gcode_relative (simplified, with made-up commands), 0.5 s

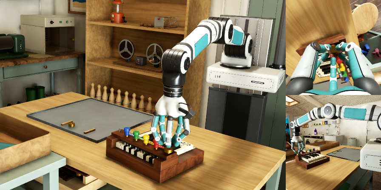R 807 -16 931, 0 0 -100, 3 -100 0, 32, tips 0 -24 147, 22 -7 146, 14 19 147, -14 19 147, -22 -8 147. Base. Camera 1770 367 1358, -86 -43 -26, -46 89 5

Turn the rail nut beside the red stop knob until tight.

G91 G1 X-0.8 Y-0.3 Z-21.4 A0.0 B-0.1 C0.2 S31.1
